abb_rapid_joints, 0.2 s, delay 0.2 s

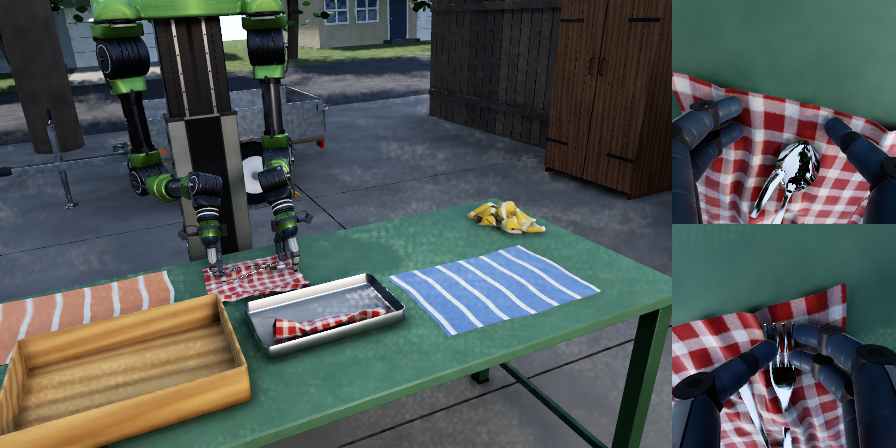R joints -23 -3 106 -23 -70 -144, 477 -93 19, -1 0 -100, -98 20 1, 11, tips 0 -14 143, 12 17 146, -12 11 146. L joints -17 0 102 -15 -65 -157, 517 112 17, -1 0 -100, 100 7 -1, 66, tips 0 42 145, 12 -41 147, -12 -41 147. Torso joints 638. Base. Camera 1791 -231 673, -86 33 -39, 38 92 -5
T_ROB_R: MoveAbsJ [-23.3,-3.4,106.4,-22.9,-70.2,-143.8], vmax, fine, tool0;
T_ROB_R: g_MoveTo 10.7;
T_ROB_R: Set_thumb [0.0,-13.8,143.5];
T_ROB_R: Set_index [11.5,16.6,146.1];
T_ROB_R: Set_middle [-11.5,11.3,145.9];
T_ROB_L: MoveAbsJ [-17.2,0.5,101.8,-14.8,-65.3,-156.9], vmax, fine, tool0;
T_ROB_L: g_MoveTo 66.4;
T_ROB_L: Set_thumb [0.0,42.4,145.5];
T_ROB_L: Set_index [11.5,-41.2,146.5];
T_ROB_L: Set_middle [-11.5,-41.1,146.6];
Set_torso [637.5];
Set_base [0.0,0.0,0.0];

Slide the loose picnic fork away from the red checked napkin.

T_ROB_R: MoveAbsJ [-22.6,-3.7,107.1,-22.4,-70.4,-144.7], vmax, fine, tool0;
T_ROB_R: g_MoveTo 0.0;
T_ROB_R: Set_thumb [0.0,-9.7,142.1];
T_ROB_R: Set_index [11.5,11.8,144.4];
T_ROB_R: Set_middle [-11.5,7.1,144.1];
T_ROB_L: MoveAbsJ [-17.1,0.6,101.3,-14.7,-65.2,-156.9], vmax, fine, tool0;
T_ROB_L: g_MoveTo 67.3;
T_ROB_L: Set_thumb [0.0,43.3,145.3];
T_ROB_L: Set_index [11.5,-41.9,146.6];
T_ROB_L: Set_middle [-11.5,-40.9,146.7];
Set_base [-0.2,-0.1,0.0];
